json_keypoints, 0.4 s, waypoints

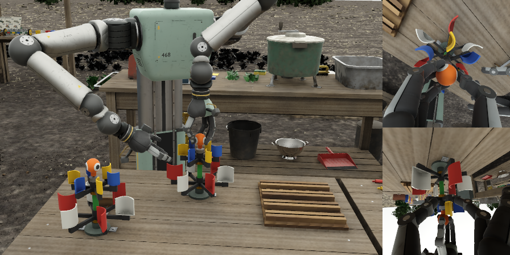R 387 -154 1002, 4 81 -59, -100 5 0, 32, tips 0 -26 145, 23 103 129, 0 24 147, -23 102 129. L 410 -35 1057, -1 0 -100, 13 -99 0, 32, tips 0 26 144, 23 -10 148, 0 -23 146, -23 3 142. Base. Camera 1661 -600 1550, -87 37 -31, 39 92 1
{"right": {"points": [382.1, -250.9, 1072.7, 412.8, -155.6, 1001.8, 361.4, -152.8, 1001.9], "thumb": [0.0, -25.5, 144.7], "index": [23.0, 102.6, 129.1], "middle": [0.0, 23.7, 146.7], "ring": [-23.0, 102.1, 129.0]}, "left": {"points": [411.2, -34.1, 1177.2, 413.7, -60.3, 1057.3, 406.8, -9.2, 1057.1], "thumb": [0.0, 25.8, 143.7], "index": [23.0, -10.3, 147.8], "middle": [0.0, -23.4, 146.0], "ring": [-23.0, 2.7, 142.4]}, "base": [0.0, 0.0, 0.000]}

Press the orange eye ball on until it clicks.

{"right": {"points": [381.9, -250.4, 1072.9, 412.8, -155.1, 1002.0, 361.0, -152.3, 1002.1], "thumb": [0.0, -25.2, 144.7], "index": [23.0, 102.5, 129.1], "ring": [-23.0, 102.2, 128.9]}, "left": {"points": [410.8, -32.9, 1181.5, 411.1, -52.4, 1061.7, 409.9, -15.5, 1061.3], "thumb": [0.0, -7.3, 127.4], "index": [23.0, 17.2, 132.3], "middle": [0.0, 0.0, 137.8], "ring": [-23.0, -5.0, 145.4]}, "base": [0.0, 0.1, 0.000]}
